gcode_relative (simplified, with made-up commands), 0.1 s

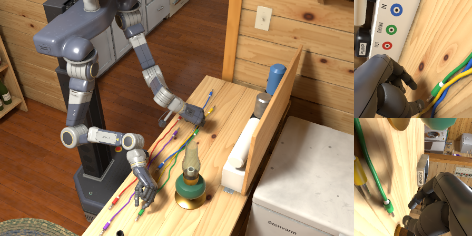R 442 -528 52, -11 -76 -64, 99 -14 0, 4, tips 15 33 124, 16 61 124, 6 44 74, -10 40 65, -21 39 59. L 513 -47 54, 9 52 -85, -98 17 0, 9, tips 15 -29 125, 15 -64 125, 6 -43 74, -10 -41 66, -21 -39 60. Base. Camera 842 -1230 1235, -25 69 -68, 94 33 -1

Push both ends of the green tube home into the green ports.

T1 G91 G1 X0.6 Y0.2 Z-3.0 A0.0 B0.0 C0.0 S11.3
T2 G91 G1 X3.7 Y7.7 Z-3.9 A-0.1 B-0.2 C0.4 S10.4
